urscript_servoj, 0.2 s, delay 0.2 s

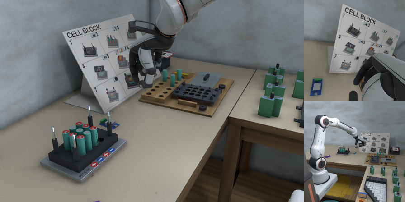R joints 17 11 106 -14 29 13, 673 -168 118, 7 10 -99, 86 -51 1, 7, tips 24 46 154, 25 87 157, 9 61 105, -14 57 93, -31 56 84. Torso joints 395. Base. Camera 173 497 469, 51 -74 -44, -83 -56 0
servoj([0.2972, 0.1952, 1.8457, -0.2449, 0.5125, 0.2329])
rq_move(243)
set_thumb([0.024, 0.046, 0.154])
set_index([0.025, 0.087, 0.157])
set_middle([0.009, 0.061, 0.105])
set_ring([-0.014, 0.057, 0.093])
set_little([-0.031, 0.056, 0.084])
set_torso([0.395])
set_base([0.000, 0.000, 0.0000])

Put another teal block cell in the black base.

servoj([0.4866, 0.3232, 1.6842, 0.0796, 0.5593, -0.2808])
rq_move(242)
set_thumb([0.024, 0.047, 0.154])
set_middle([0.009, 0.062, 0.105])
set_little([-0.030, 0.056, 0.084])
set_base([0.000, 0.000, 0.0001])
